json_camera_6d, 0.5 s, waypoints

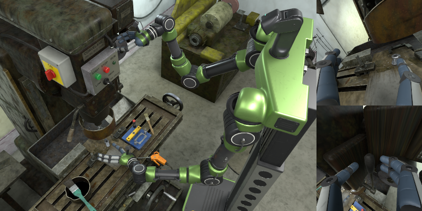R -183 -292 1297, -94 19 28, 4 -76 65, 50, tips 0 -34 146, 12 33 147, -12 33 147. L -269 241 1456, -91 -32 25, 35 -29 89, 126, tips 0 75 145, 12 -74 147, -12 -74 147. Base. Camera 1355, 1 -64 -77
{"right": {"position": [-0.183, -0.292, 1.297], "rotation": [-0.335, -0.621, -0.709, 0.043, -0.762, 0.647], "gripper": 0.050, "thumb": [0.000, -0.034, 0.146], "index": [0.012, 0.033, 0.147], "middle": [-0.012, 0.033, 0.147]}, "left": {"position": [-0.269, 0.241, 1.456], "rotation": [0.215, -0.900, -0.380, 0.352, -0.291, 0.890], "gripper": 0.126, "thumb": [0.000, 0.075, 0.145], "index": [0.012, -0.074, 0.147], "middle": [-0.012, -0.074, 0.147]}, "base": [0.000, 0.000, 0.000]}

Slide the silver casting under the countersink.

{"right": {"position": [-0.183, -0.292, 1.297], "rotation": [-0.338, -0.617, -0.711, 0.055, -0.767, 0.640], "gripper": 0.051, "thumb": [0.000, -0.035, 0.146], "index": [0.012, 0.033, 0.147], "middle": [-0.012, 0.033, 0.147]}, "left": {"position": [-0.287, 0.237, 1.482], "rotation": [0.158, -0.939, -0.305, 0.386, -0.226, 0.895], "gripper": 0.126, "thumb": [0.000, 0.075, 0.145], "index": [0.012, -0.074, 0.147], "middle": [-0.012, -0.074, 0.147]}, "base": [0.000, 0.000, 0.000]}
